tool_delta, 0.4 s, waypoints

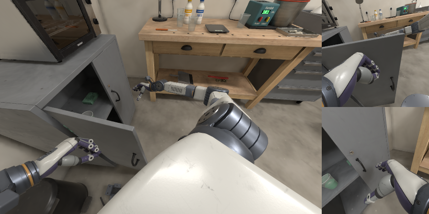R -183 546 583, -72 62 -29, -38 0 92, 96, tips 15 -12 123, 21 106 124, 4 107 125, -13 107 121, -28 103 103. L -228 392 116, 52 84 16, -7 22 -97, 0, tips 14 -42 124, 21 -51 125, 4 -52 125, -12 -51 122, -28 -53 109. Base. Camera 1174, 0 77 64, 100 0 0

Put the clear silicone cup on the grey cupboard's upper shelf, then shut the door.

R484516458497500502500t500500500i500500500m500500500r500500500l500502500 Lt501497500i500502499m500500500r500499500l500499500 B500500500
